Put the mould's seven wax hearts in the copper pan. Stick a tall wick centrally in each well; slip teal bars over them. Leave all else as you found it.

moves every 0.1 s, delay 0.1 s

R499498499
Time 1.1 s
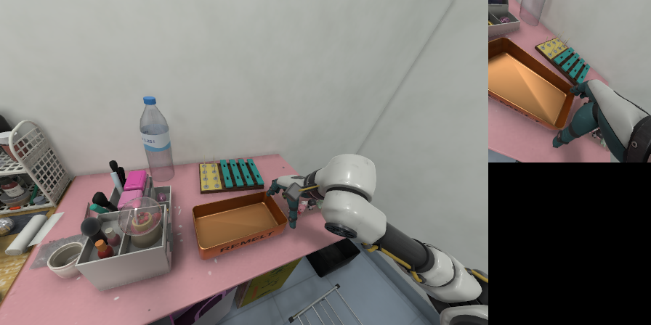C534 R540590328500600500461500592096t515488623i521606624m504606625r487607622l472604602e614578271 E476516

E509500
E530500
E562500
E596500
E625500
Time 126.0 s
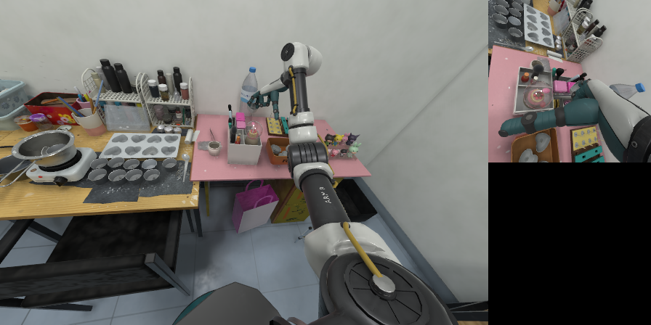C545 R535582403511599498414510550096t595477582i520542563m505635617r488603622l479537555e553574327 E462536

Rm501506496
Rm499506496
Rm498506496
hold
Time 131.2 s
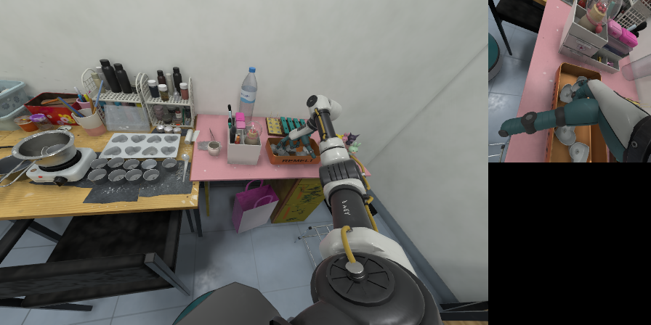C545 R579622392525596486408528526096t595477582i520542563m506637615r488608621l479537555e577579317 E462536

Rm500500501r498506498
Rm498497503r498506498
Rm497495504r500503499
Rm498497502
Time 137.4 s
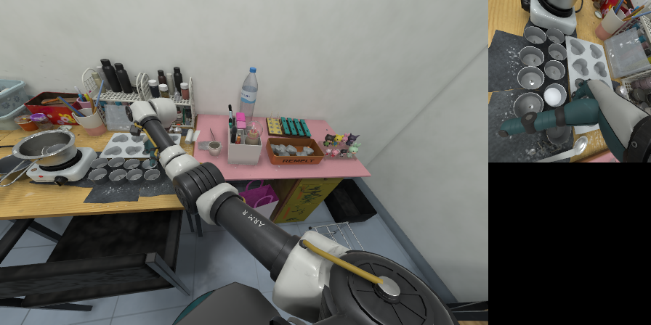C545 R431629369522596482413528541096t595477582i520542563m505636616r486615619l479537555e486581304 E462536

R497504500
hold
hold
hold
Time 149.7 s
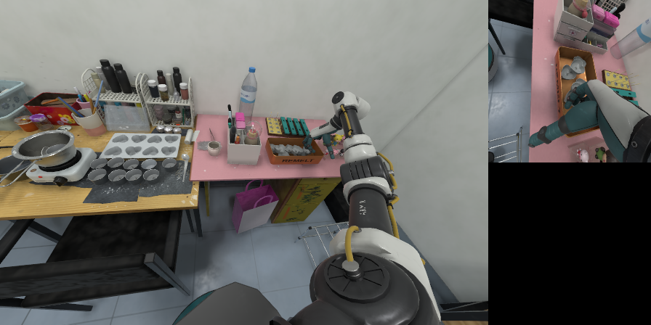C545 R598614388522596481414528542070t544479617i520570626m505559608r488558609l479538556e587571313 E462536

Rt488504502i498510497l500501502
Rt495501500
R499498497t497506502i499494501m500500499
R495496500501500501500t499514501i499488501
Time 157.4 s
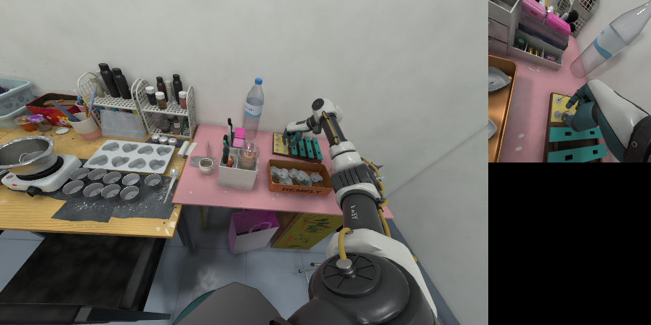C545 R570620402500600500414500551002t515534624i516560625m506543574r490540566l478539559e585579313 E462536

Rt500504500i500497500
Rt500504500i500497500
Ri500496500
Rt499504500i500496500
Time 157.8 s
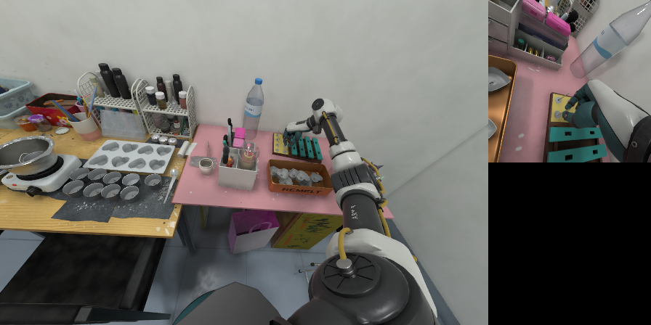C545 R570620402500600500414500551000t515539624i516556625m506543574r490540566l478539559e585579313 E462536

Rt500501500i500499500
Rt500503499i500498499m500500499r500500499l501500499
Rm500500498r500500498l501500498
R499497497t501505499i501496499m500500497r500500497
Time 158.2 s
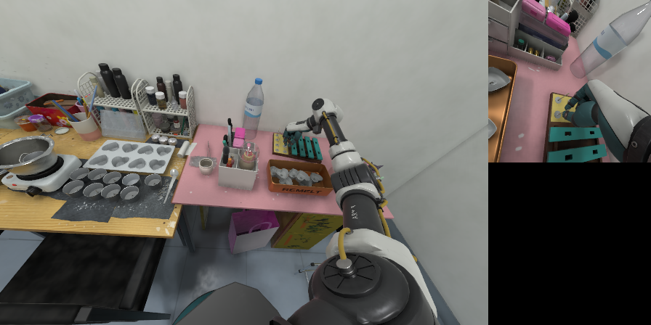C545 R570620402500600500414500551000t515540625i516555625m506543574r490540565l479539559e585579313 E462536

R499495497l500501498
R500492498m500500498
R500489498r500501499
R499490497
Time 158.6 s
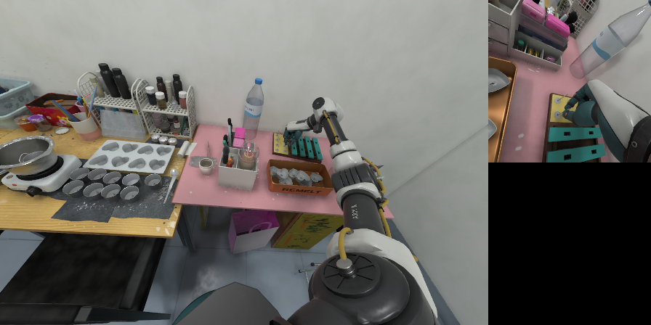C545 R570618402500600500414500551000t515541625i517555626m506544571r490540563l478540557e585578313 E462536

hold
R500497497
hold
hold
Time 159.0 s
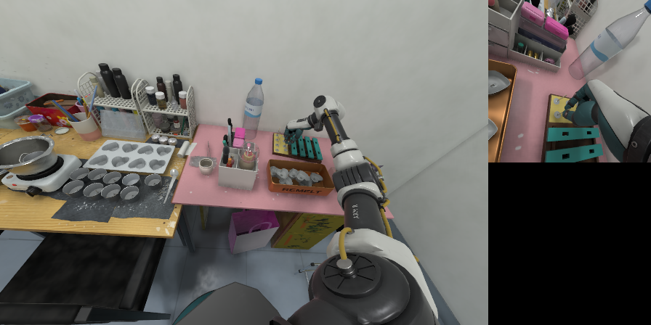C545 R570616402500600500414500551000t515541625i517555626m506544570r490541562l478540557e586577313 E462536

hold
hold
R498486498
R496472498500499500500
R490457498500498500500
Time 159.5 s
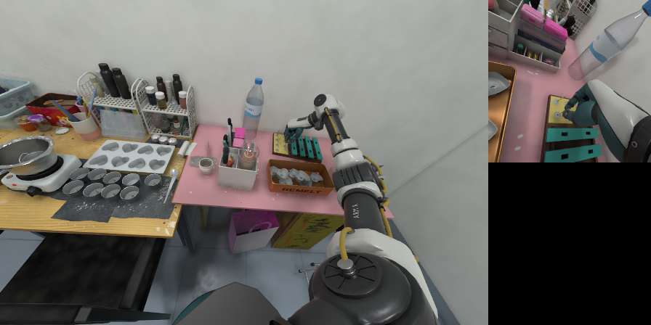C546 R570614402500600500414500551000t515541625i517555626m506544570r490541562l478540557e585577313 E462536

R482451498500497500500
R472450498500496500500
R464455498499495500500
R457462498499494500500
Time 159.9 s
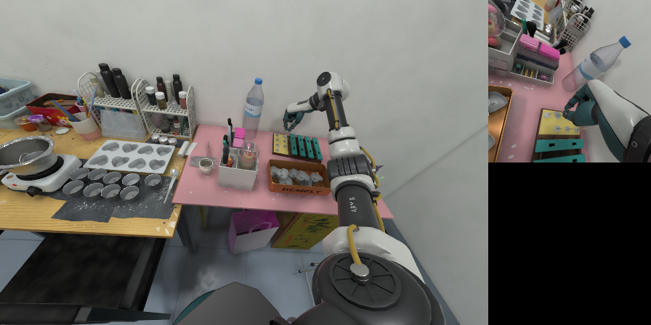C545 R562595402500600500412500547000t515541625i517555626m506544570r490541562l478540557e580574318 E462536

R452467498499494500500
R448472498499495500500
R446477497499495500500
R445482497499496500500
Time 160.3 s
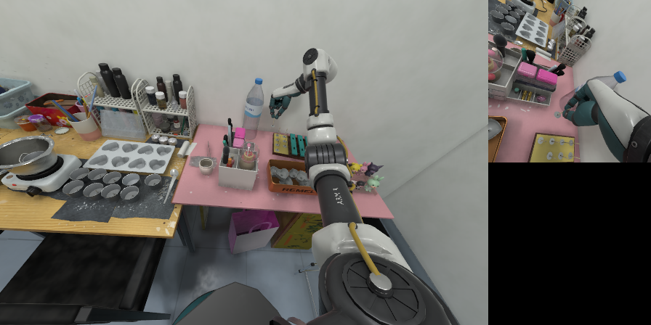C545 R542583402500600498409500540000t515541625i517555626m506544570r490541562l478540557e564572325 E462536

R445485496499496500500
R444488496498496499500
R444491495499497499500
R443494493499497499500
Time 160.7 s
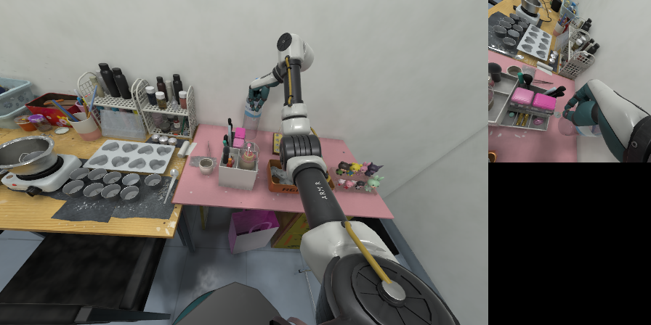C545 R520578402501600496406502535000t515541625i517555626m506544570r490541562l478540557e546570329 E462536

R443496492499497500500
R444498490
R445501489500498500500
R444504487
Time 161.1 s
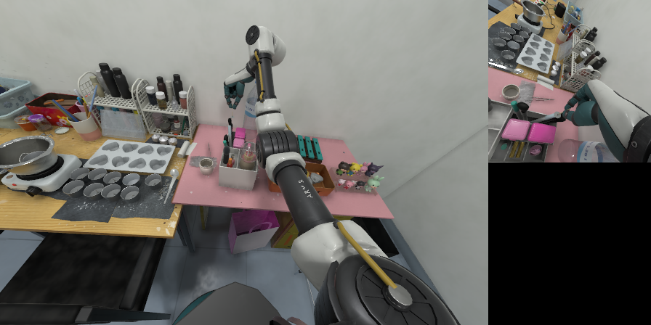C545 R497578399501600495405503532000t515541625i517555626m506544570r490541562l478540557e530568329 E462536

R445506485500498500500
R446509482
R448511480500499500500
R449513477500499500500
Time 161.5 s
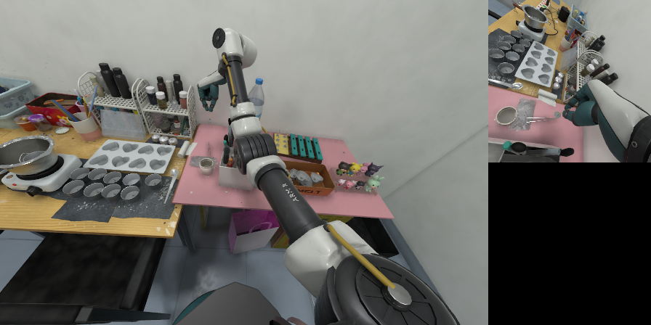C545 R475581393502600495405503530000t515541625i517555626m506544570r490541562l478540557e517571325 E462536

R451515476
R452518473501499500500
R455520472502499500500
R456522470502499501500
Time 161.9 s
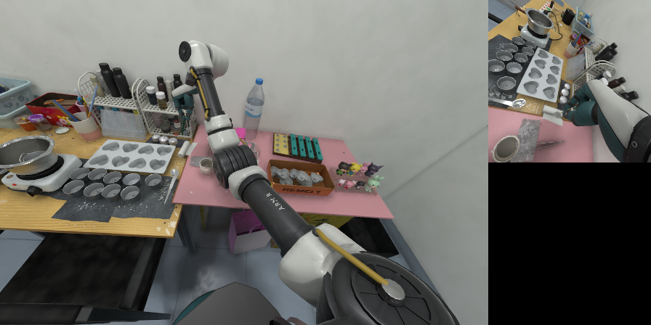C545 R456588384502600495404503528000t515541625i517555626m506544570r490541562l478540557e505577319 E462536

R458525470502499501500
R461527469502499501500
R463530469
R467534471502500501500
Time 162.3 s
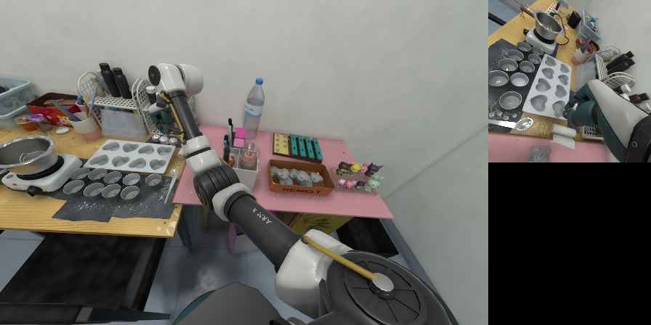C545 R439599372501600498404501527000t515541625i517555626m506544570r490541562l478540557e495587309 E462536

R472537474
R481535481
R489528488
R496516495501500500500
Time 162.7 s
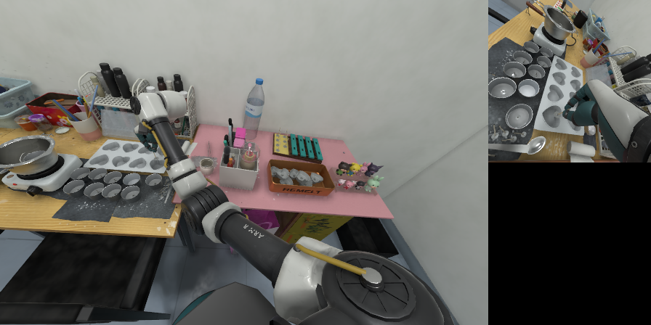C545 R429615364500600499404500527000t515541625i517555626m506544570r490541562l478540557e490597297 E462536

hold
hold
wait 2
R500498499
R500498500
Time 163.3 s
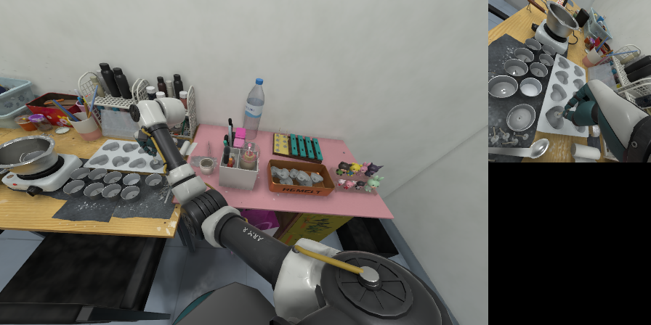C545 R428617363500600500404500527000t515541625i517555626m506544570r490541562l478540557e490598296 E462536

hold
hold
hold
R501502499502500503500
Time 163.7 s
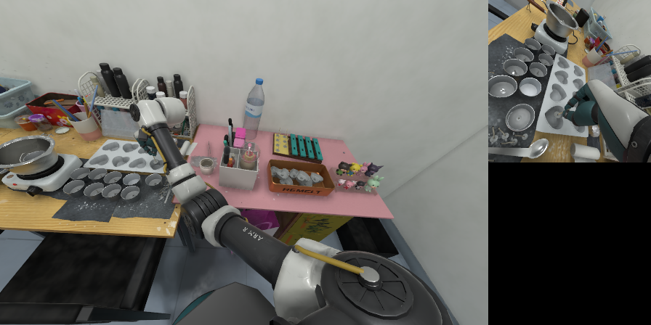C545 R428617364500600500404500527000t515541625i517555626m506544570r490541562l478540557e490598296 E462536

R503506498503500506500
R504512498503500506500
R503515498502500505500
R501518498
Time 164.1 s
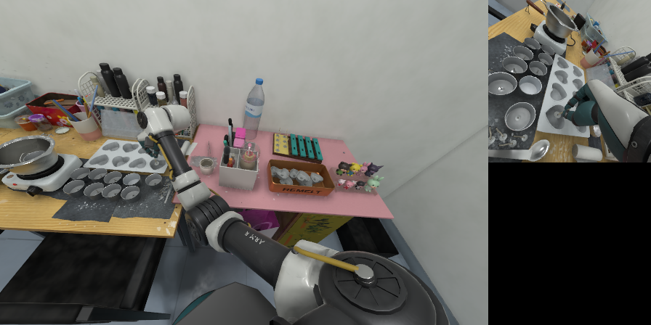C545 R429621364493600504404493527000t515541625i517555626m506544570r490541562l478540557e492602295 E462536

R500517498
R499513499
R500509499
R500504499
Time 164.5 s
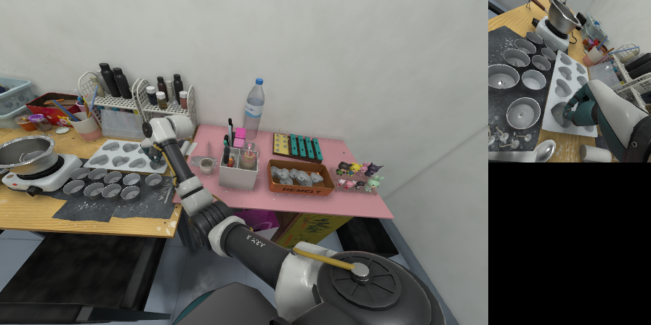C545 R429627364492600504404491527000t515541625i517555626m506544570r490541562l478540557e494606293 E462536

hold
hold
R501499498
R501497498
hold
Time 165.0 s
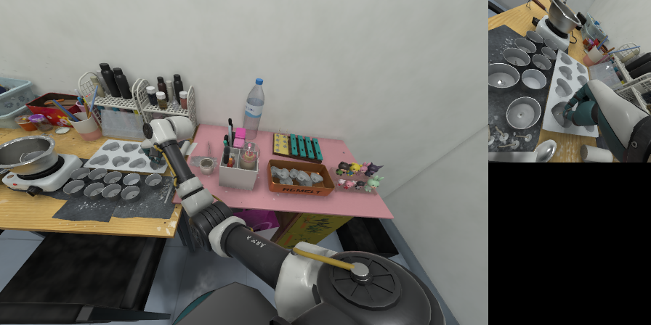C545 R429628364492600504404491527000t515542625i517555626m506544570r490541562l478540557e495606293 E462536

hold
hold
R499498499t501501499i500498499
R499497499t500501500i500499500
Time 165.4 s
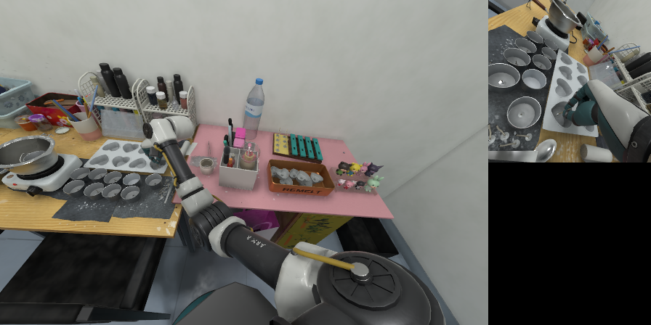C545 R429628364492600504404491527000t515542625i517555626m506544570r490541562l478540557e495606293 E462536

Rt500498500i500502500
R500496499t500496500i500504500
R500491499t500491500i499508500m500500501r500500501l500500501
R500485499t500492500i499506500m500500502r500500502
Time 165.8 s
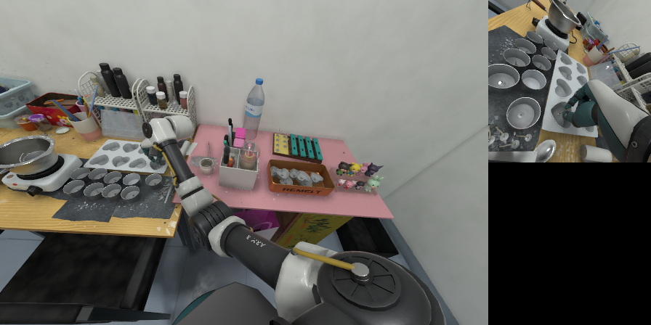C545 R429627364492600504404491527000t515538625i516558626m506544570r490541563l478540557e494606293 E462536

R500481498i499502500m500500502l500500502
R502478498t500498500m500500502r500500502
R508471499m500500502
R517464499501502500500r500499501l501499501
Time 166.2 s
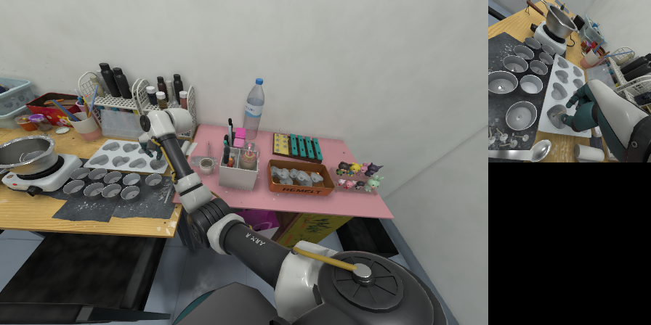C545 R430620363492600504404491527006t515532625i515562626m506543573r490541565l478540559e493604294 E462536

R529461500500504501500
R539460501500505501500
R547463503500505501500
R550467504500506500500
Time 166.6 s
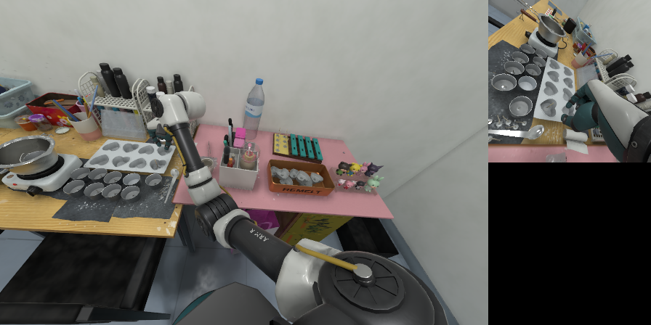C545 R442604364491599505406490532006t515532625i515562626m506544574r490540566l479539559e497604298 E462536

R552471506500506500500
R553473507500506500500
R554477510499506500500
R554480512499506500500
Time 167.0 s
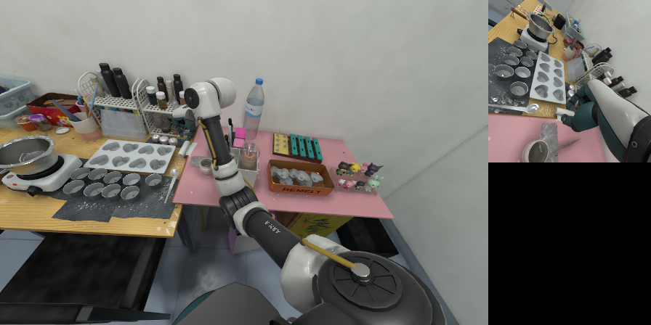C545 R463593367491599506409489540006t515532625i515562626m506544574r490540566l479539559e511605306 E462536

R555483515499506499500
R555486517499506499500
R554489519499506499500
R554491521499506499500
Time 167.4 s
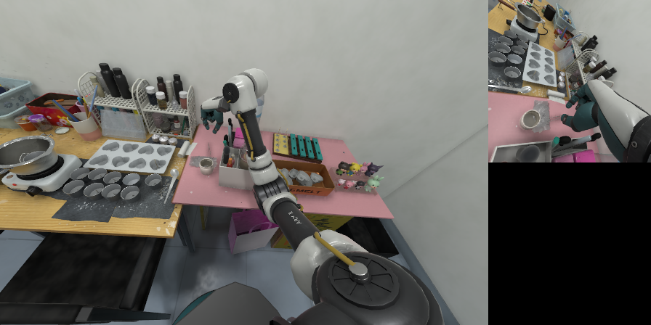C545 R485588374492600506413490548006t515532625i515562626m506544574r490540566l479539559e535602315 E462536

R554494522499506499500
R554496523499506499500
R553500524499505499500
R553501525499505499500
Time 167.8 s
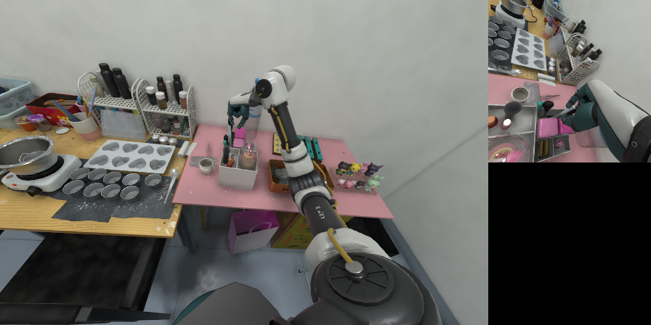C545 R507586383494600505417493555006t515532625i515562626m506544574r490540566l479539559e559593318 E462536

R551504525499505498500
R552505525499505498500
R551508524499505498500
R553510524499505499500
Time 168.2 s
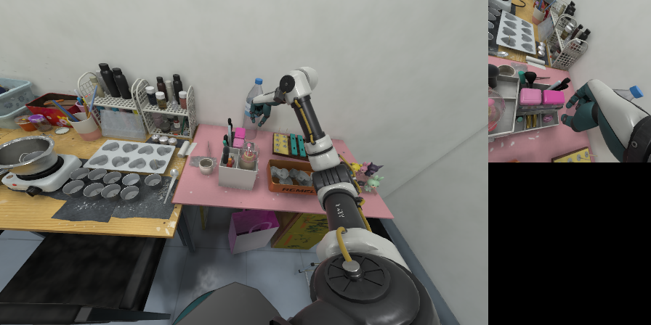C545 R528589394496600503421495561006t515532625i515562626m506544574r490540566l479539559e575584317 E462536

R551513524499505499500
R551515523499505498500
R550518522500505498500
R550520522500505498500
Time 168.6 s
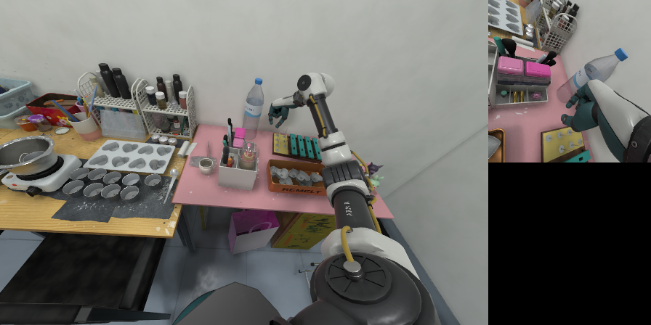C545 R549595404498600501425498566006t515532625i515562626m506544574r490540566l479539559e579579316 E462536

R548523521500505499500
R543526518500504499500
R531526511500503499500
R519523506500502498500
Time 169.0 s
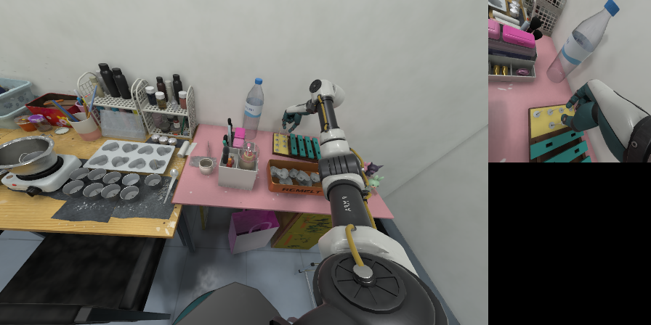C546 R568605412499600500429499571006t515532625i515562626m506544574r490540566l479539559e575576320 E462536

R507513502
R501503499
hold
hold
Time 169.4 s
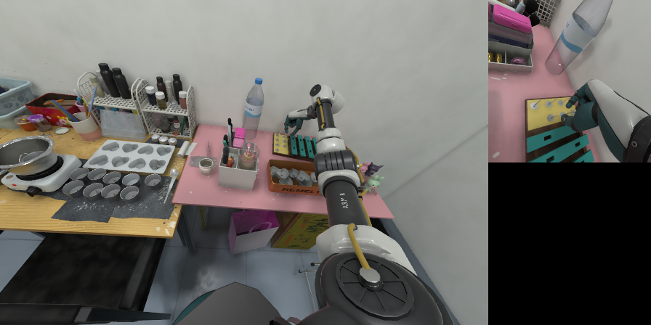C546 R572610414500600500430500571006t515532625i515562626m506544574r490540566l479539559e571574322 E462536

hold
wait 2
R498498495
hold
hold
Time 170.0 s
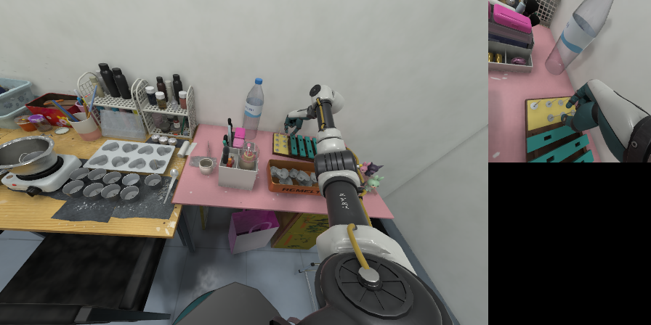C546 R571611414500600500430500571006t515532625i515562626m506544574r490540566l479539559e572575321 E462536

hold
R501505496
R502512495500501501500
R502515495
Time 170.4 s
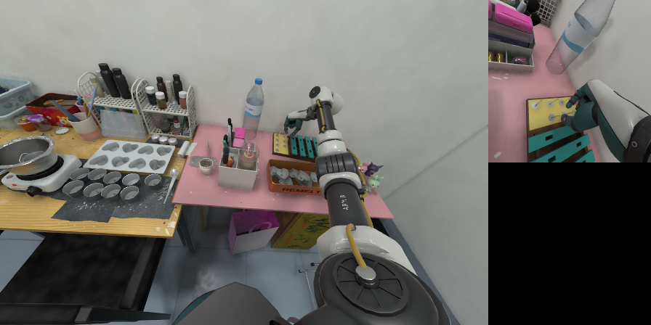C545 R572612413500600500430500571006t515532625i515562626m506544574r490540566l479539559e573576321 E462536

R501513496
R500511496
R499510497
R499505497
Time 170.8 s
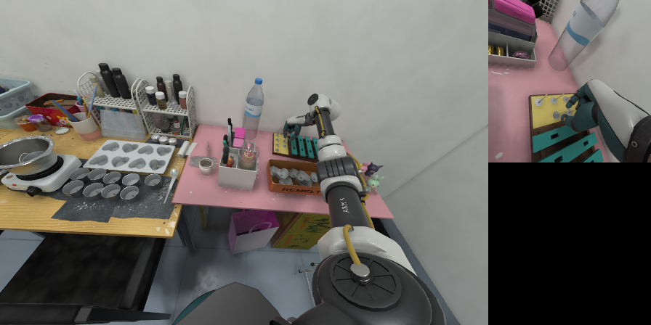C546 R572618413499600500431499572006t515532625i515562626m506544574r490540566l479539559e574578319 E462536

R499501497
hold
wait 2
Rt500506500i501494500
hold
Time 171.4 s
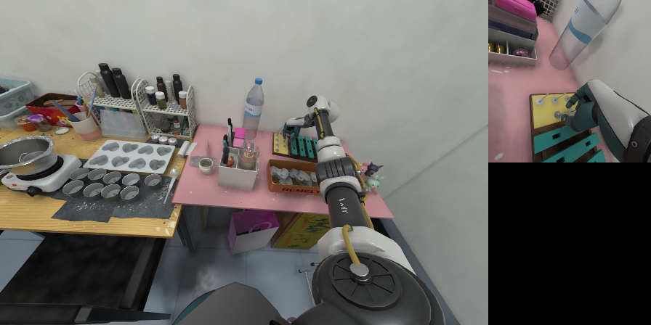C545 R572620413499600500431500572006t515532625i515561626m506544574r490540566l479539559e574579319 E462536

Rt500506500i501493500
Rt500506500i501494500
Rt500506499i501495499
R500496497t500503499i500496499
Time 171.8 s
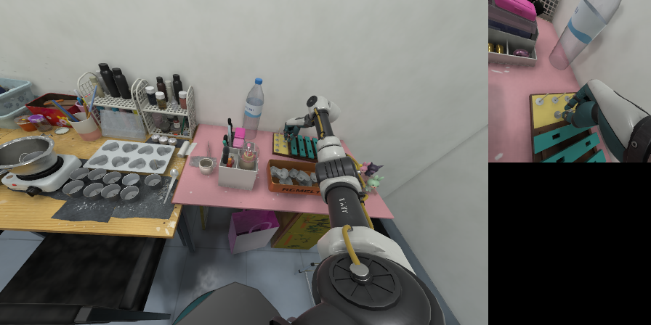C545 R572620413499600500431500572000t515539625i517554626m506544574r490540566l479539559e574579319 E462536

R500494497i500496498m500500498r500500499l500500499
R500490497r500501498l500500498
R499489497t500503499m500500497
R499492497r500501498
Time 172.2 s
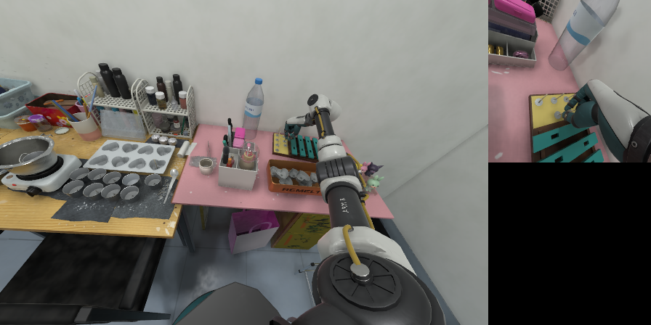C546 R572618413499600500431499572000t515538625i516553625m506544572r490540564l479539558e574578319 E462536

hold
hold
R499484497
R497469496
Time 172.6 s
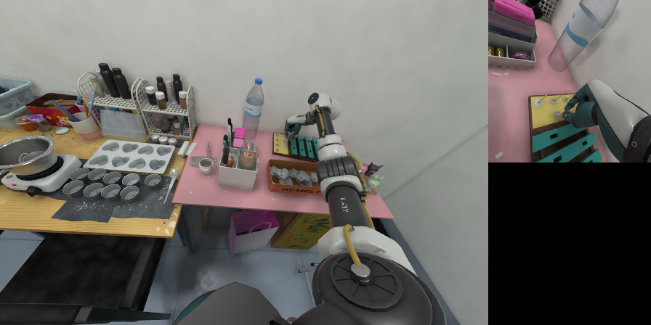C546 R572617413499600500431500572000t515539625i516553625m506544571r490541563l479539557e574578319 E462536

R492454494500500500500
R485448492499499500500
R477445490499499499500
R471449489499499499500
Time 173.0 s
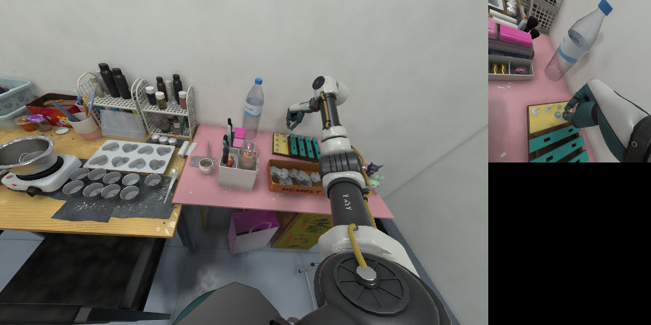C545 R567596411500600499430500571000t515539625i516553625m506544571r490541563l479539557e574573321 E462536

R464455488498499499500
R458459487498498500500
R452465487498498500500
R450470488498498500500
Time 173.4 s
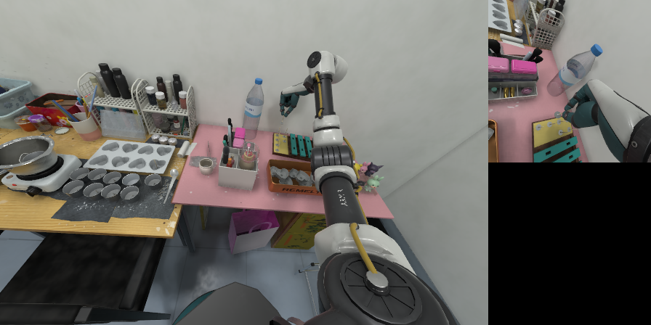C545 R553582407501600497429502570000t515539625i516553625m506544571r490541563l479539557e568572324 E462536

R446476489497498500500
R445480491497498499500
R443485492
R443488493498499500500
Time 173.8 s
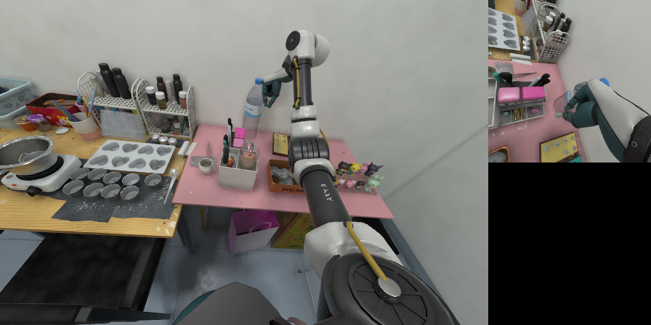C545 R532573404502600494427506568000t515539625i516553625m506544571r490541563l479539557e552571328 E462536

R442493494498499501500t501503499i500498500r500500499l500501499
R442495495498499501500
R442500495
R443502495499499500500
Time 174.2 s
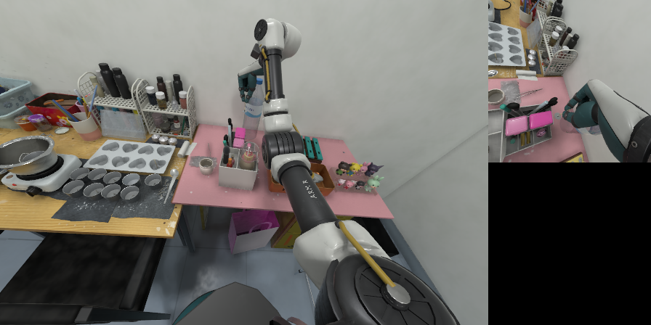C545 R508571402501600491426507567000t515539624i516554626m506544571r490541562l478540556e534569329 E462536

R442506494
R443508493
R444511491500500501500
R445513491
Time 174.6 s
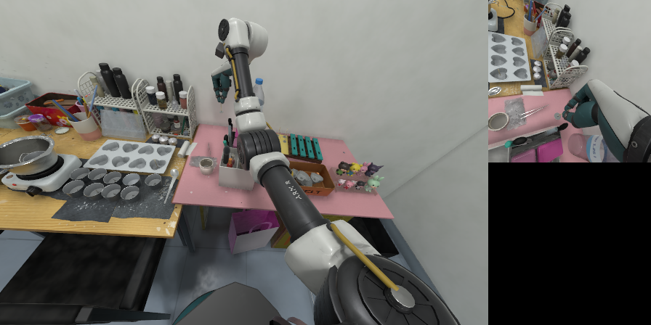C545 R485574400501599490426508567000t515539624i516554626m506544571r490541562l478540556e518568327 E462536

R447516489501501501500
R447519487502501500500
R448522485503502500500
R449524484
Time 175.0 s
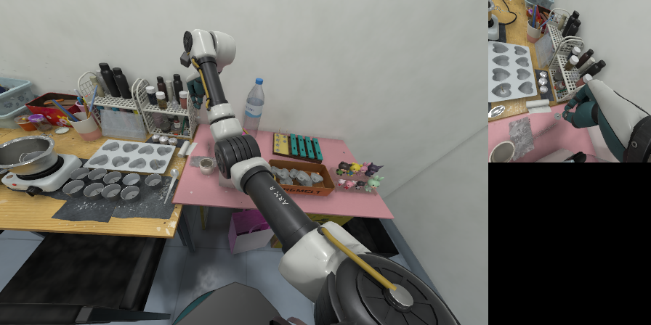C545 R464582396500600491426506567000t515539624i516554626m506544571r490541562l478540556e505571321 E462536

R451527483503502500500
R454529483503502500500
R457533482504502500500
R459535482504502501500
